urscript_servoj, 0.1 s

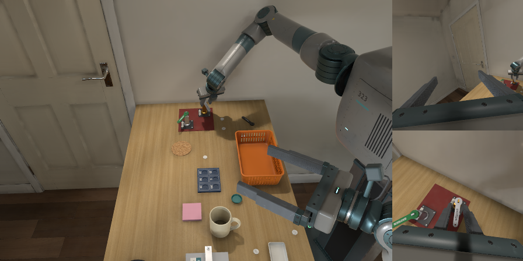R joints 84 96 -122 107 46 -66 -58, 318 -763 95, -1 -50 -86, -100 1 0, 36. L joints 46 35 -15 138 -112 62 10, 548 74 573, 54 -84 -7, -84 -53 -11, 128. Torso joints 824. Base. Camera 807 411 1060, -25 -69 -67, -93 37 -4
servoj([1.4665, 1.6765, -2.1277, 1.8655, 0.8012, -1.1587, -1.0165]) # right
rq_move(184) # right
servoj([0.8058, 0.6128, -0.2680, 2.4138, -1.9570, 1.0861, 0.1708]) # left
rq_move(0) # left
set_torso([0.824])
set_base([0.000, 0.000, 0.0000])

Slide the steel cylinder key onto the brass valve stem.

servoj([1.4685, 1.6790, -2.1244, 1.8666, 0.8033, -1.1631, -1.0218]) # right
servoj([0.8055, 0.6134, -0.2671, 2.4141, -1.9561, 1.0858, 0.1707]) # left
set_base([0.000, 0.000, 0.0002])
